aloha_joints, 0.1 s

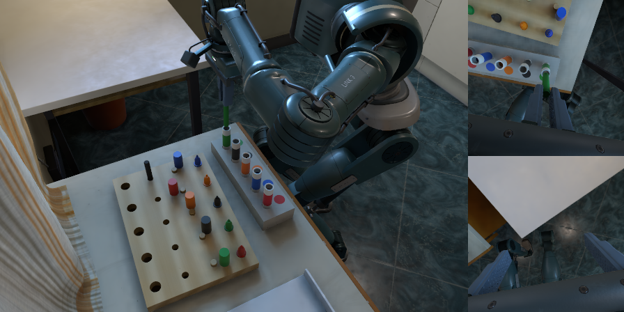R joints 109 51 -90 119 -73 97 -111, 372 -187 222, 0 0 -100, 0 -100 0, 110. L joints 100 54 -83 128 104 -98 96, 338 185 196, 0 0 -100, 36 -93 0, 11. Torso joints 247. Base. Camera 375 849 727, -6 -67 -74, -100 7 1
[1.745, 0.941, -1.457, 2.234, 1.812, -1.705, 1.683, 0.10, 1.894, 0.893, -1.569, 2.083, -1.268, 1.690, -1.933, 1.00, 0.247, 0.000, 0.000, 0.000]

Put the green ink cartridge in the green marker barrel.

[1.721, 0.944, -1.471, 2.245, 1.781, -1.687, 1.685, 0.08, 1.894, 0.893, -1.569, 2.083, -1.268, 1.690, -1.933, 1.00, 0.247, 0.000, 0.000, 0.000]
